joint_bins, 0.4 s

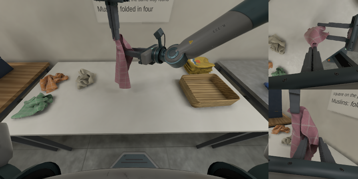R joints 133 25 -139 131 -14 -41 -41, 627 22 329, 67 69 -26, 72 -69 0, 34. L joints 125 21 -97 82 121 -100 32, 596 83 417, 0 0 -100, -50 -86 0, 2. Torso joints 653. Base. Head 0 49. Camera 134 0 575, 66 0 -75, 0 -100 0

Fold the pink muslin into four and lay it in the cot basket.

126 135 132 128 132 132 119 100 128 128 128 128 128 128 128 0 128 128 128 128 128 128
